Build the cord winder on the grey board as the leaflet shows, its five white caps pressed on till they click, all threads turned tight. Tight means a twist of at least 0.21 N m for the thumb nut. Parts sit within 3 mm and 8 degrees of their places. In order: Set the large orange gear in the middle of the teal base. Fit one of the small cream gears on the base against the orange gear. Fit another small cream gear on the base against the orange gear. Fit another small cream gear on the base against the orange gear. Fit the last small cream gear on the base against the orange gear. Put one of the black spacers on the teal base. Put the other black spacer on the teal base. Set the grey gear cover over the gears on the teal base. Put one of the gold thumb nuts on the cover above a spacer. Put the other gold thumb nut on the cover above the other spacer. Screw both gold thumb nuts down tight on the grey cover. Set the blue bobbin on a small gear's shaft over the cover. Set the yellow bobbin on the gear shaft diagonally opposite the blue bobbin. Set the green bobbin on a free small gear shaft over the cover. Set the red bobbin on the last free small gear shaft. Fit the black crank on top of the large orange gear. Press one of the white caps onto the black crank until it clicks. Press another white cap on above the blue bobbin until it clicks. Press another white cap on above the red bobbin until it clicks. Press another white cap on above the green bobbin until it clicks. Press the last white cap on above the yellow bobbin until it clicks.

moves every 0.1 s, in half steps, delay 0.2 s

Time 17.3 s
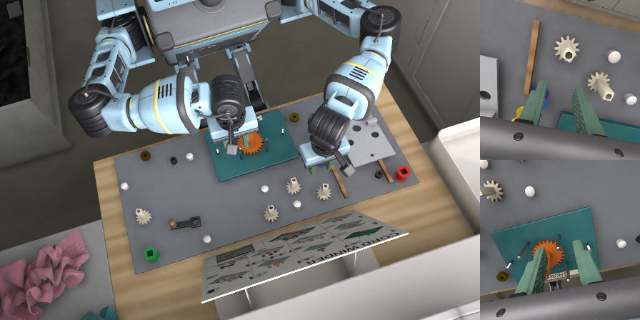C562 R481726380500600500403500475035e405686388 L532742373500600500404500471035e570691437

R466518404499506502500 L462500487
R466520404 L482500494
R466526407497504500500e505512497
R468536408497506500500e512510497
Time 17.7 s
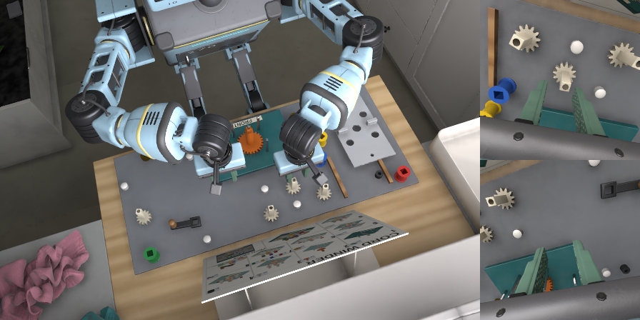C562 R474730358500600501402500479035e404690387 L520742369500600500404500471035e562691433

R474542423499506502500e517516498
R483546451e510524497
R493540477
R499522492
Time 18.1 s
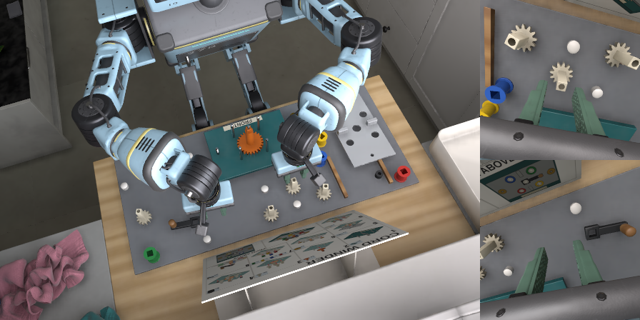C562 R467738341500600501402500482035e406694386 L520742369500600500404500471035e562691433

hold
hold
L498532499
L496562499
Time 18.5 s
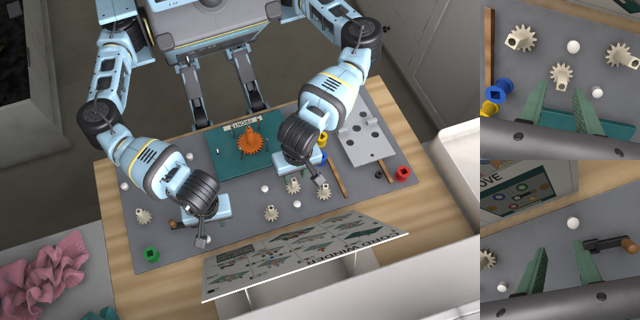C562 R467742339500600500402500482035e407695386 L520742369500600500404500471035e562691433

L497560500
L500534500
L500514500
hold
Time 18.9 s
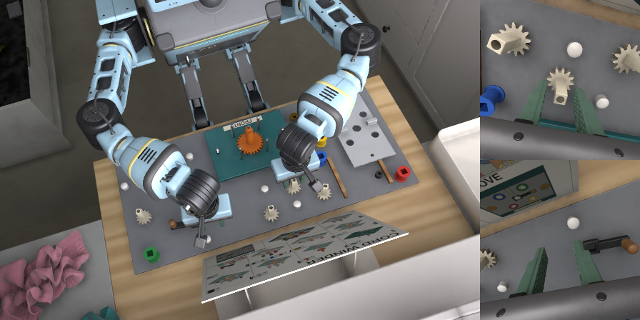C562 R467742339500600500402500482035e407695386 L519752369500600500404500471035e563697432

hold
L500500500500500500465
hold
hold
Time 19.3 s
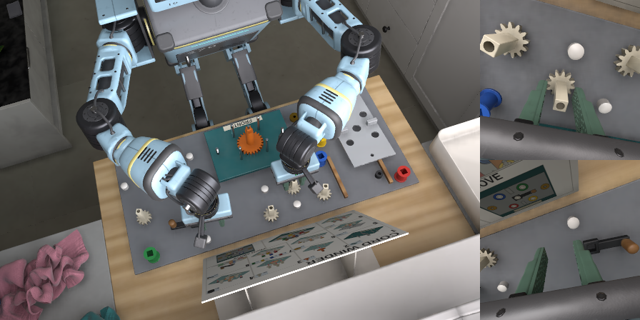C562 R467742339500600500402500482035e407695386 L519753369500600500404500471035e563697432

hold
L500496500
L498470503e499480502
L493444512e501464506
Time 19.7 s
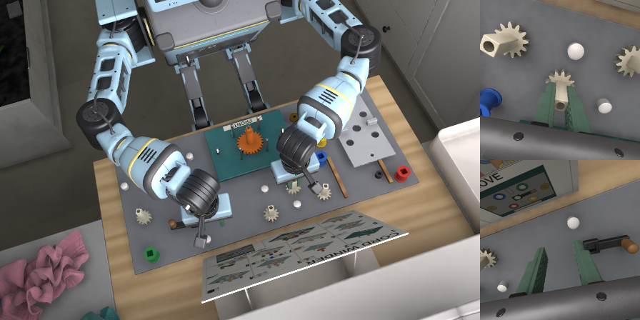C562 R467742339500600500402500482035e407695386 L519753369500600500404500471014e563697432

L480432535e510458513
L468432554
L462440567502502501500
L460444570
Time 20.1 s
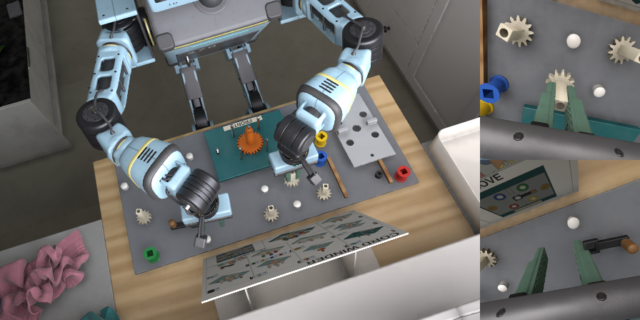C562 R467742339500600500402500482035e407695386 L516741374500600500404500471014e565688435

L456450575
L457460573
L466484562e505482509
L475510544502502501500e505490507
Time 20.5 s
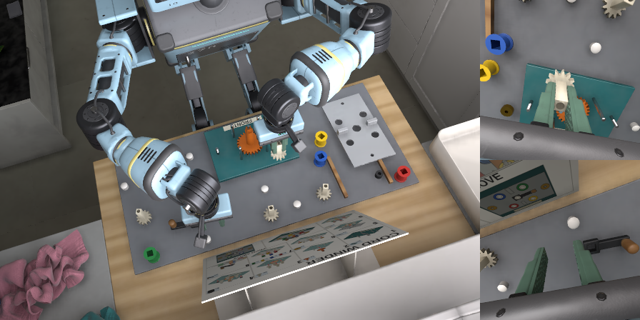C562 R467742339500600500402500482035e407695386 L508730389500600499404500472014e567682438

L487516523e503498502
L497510508e501506498
L500504500
hold
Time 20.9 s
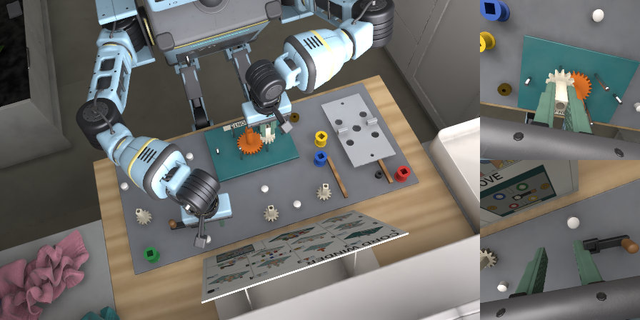C562 R467742339500600500402500482035e407695386 L503731398500600500404500472014e568681439

hold
hold
L498502499500498500500
L496506499
L497510500
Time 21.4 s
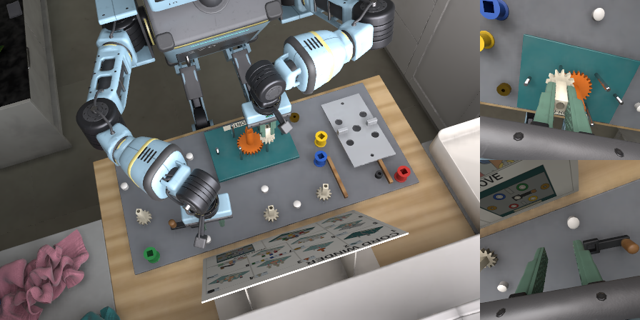C562 R467742339500600500402500482035e407695386 L503731397500600500404500472014e568681439

L500512500
L501512498
L500508500
hold
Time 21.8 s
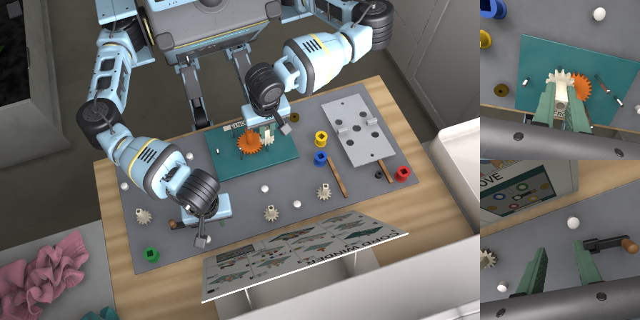C562 R467742339500600500402500482035e407695386 L503733397500600500404500471014e568683438

hold
L500524500
L500550500
L502558501
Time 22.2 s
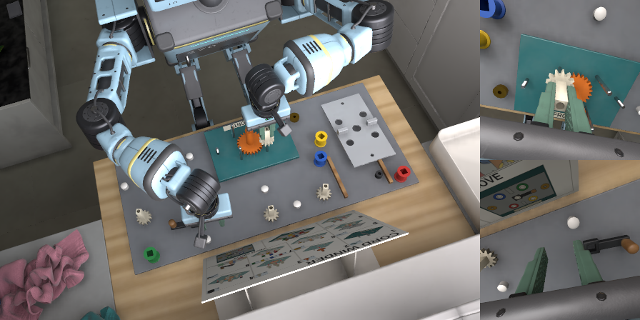C562 R467742339500600500402500482035e407695386 L503736397500600500404500471014e568684438

L500550500500500500500
L500538500
L499524502
L499518502
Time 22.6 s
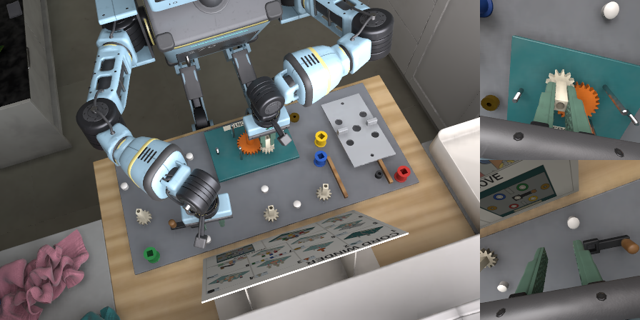C562 R467742339500600500402500482035e407695386 L503747397500600500404500471014e569690437

L500516500
L500510500
hold
hold
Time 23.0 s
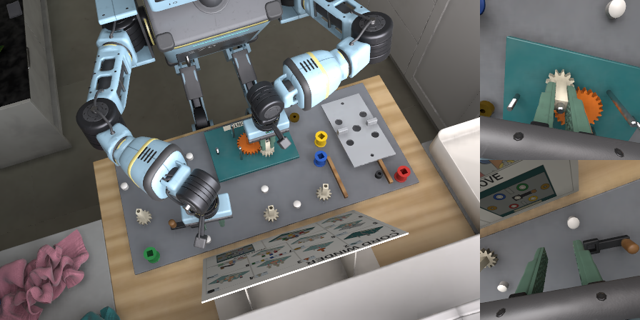C562 R467742339500600500402500482035e407695386 L503749397500600500404500471014e569691436

L500502500500500500510
hold
L500502500
hold
L500482500e500484503
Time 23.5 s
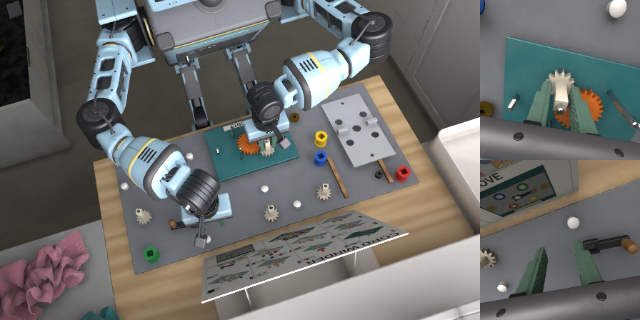C562 R467742339500600500402500482035e407695386 L503750397500600500404500471024e569691436

L500450500e499470507
L505424497e500462510
L516412490e500458513
R519500505 L536420477500506500511
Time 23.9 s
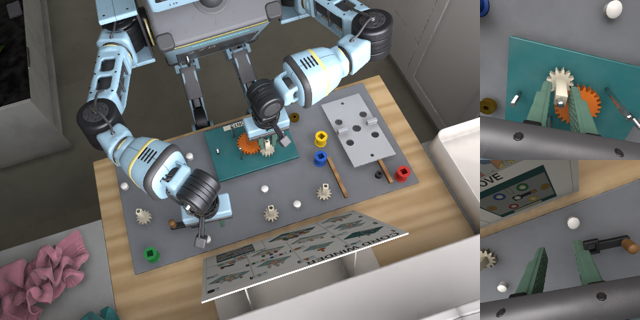C562 R467742339500600500402500482035e407695386 L503743397500600500404500472024e569686438

R550500514 L561444462500516500500
R577498522 L577470451501520498500
R593498528 L586490446501518498500
R596500530 L586500446500518500500
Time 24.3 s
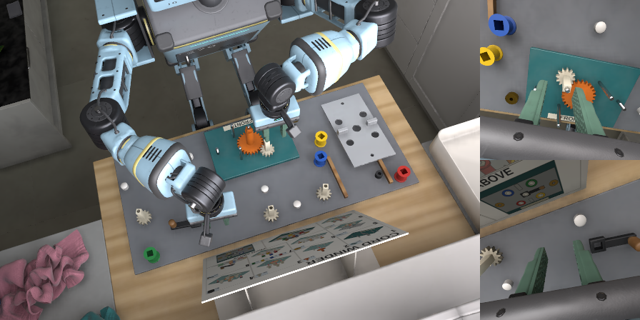C562 R474742341500600500402500482035e414695387 L513728391500600500402500479035e572682441

R598502531e589496522 L587504444500518500500
R589500527 L587508444498518499500
R569498522 L586516446498518499500
R543500513 L582526448498518499500
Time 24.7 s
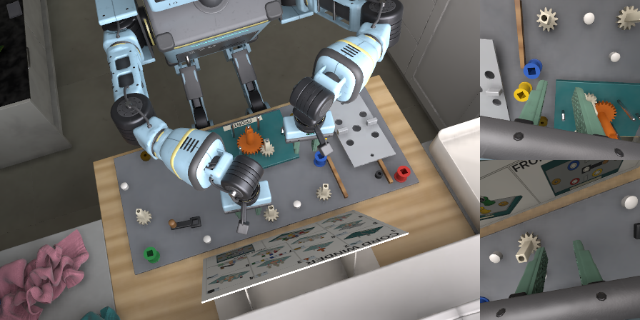C562 R495742347500600500402500482035e434695391 L531728379499600501400499492035e574686441

R519502505 L574542451500518497500e495520491
L557552463500514497500e495520491
L533556478498508499500
L513544490
